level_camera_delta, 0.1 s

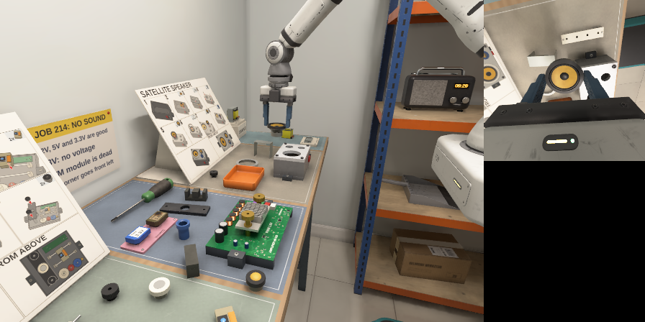R 116 225 954, -1 100 0, 91 1 -42, 65. Base. Camera 357, 0 35 94, 100 1 0

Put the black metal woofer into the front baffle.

R514500443499500500488 B500500500
